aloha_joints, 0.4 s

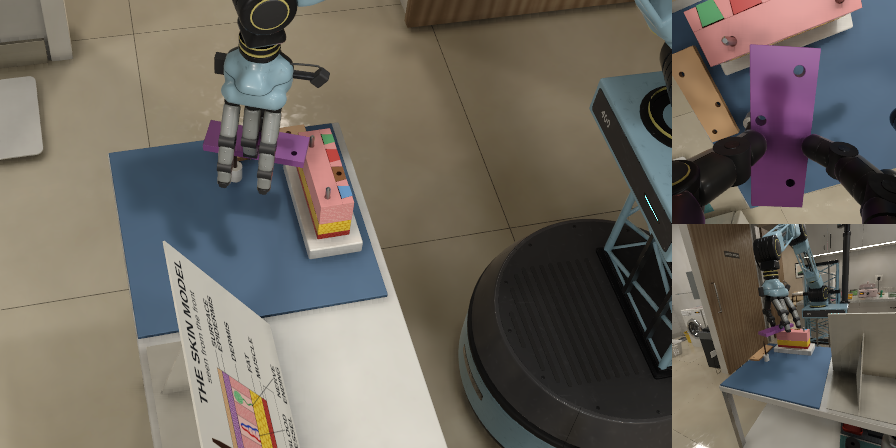R joints 13 34 17 82 -10 65 -63, 809 -26 1010, 1 0 -100, 37 93 0, 29, tips 0 -27 176, 30 95 177, 0 25 178, -30 95 176. Torso joints 408. Camera 1026 1064 2237, -19 -58 -79, -97 22 7
[0.231, 0.597, 0.299, 1.425, -0.182, 1.138, -1.096, 0.19, 0.000, -0.027, 0.176, 0.030, 0.095, 0.177, 0.000, 0.025, 0.178, -0.030, 0.095, 0.176, 0.408]

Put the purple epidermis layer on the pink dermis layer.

[0.148, 0.461, 0.177, 1.582, -0.085, 1.096, -0.527, 0.10, 0.000, -0.010, 0.170, 0.030, 0.094, 0.177, 0.000, -0.001, 0.167, -0.030, 0.095, 0.176, 0.408]
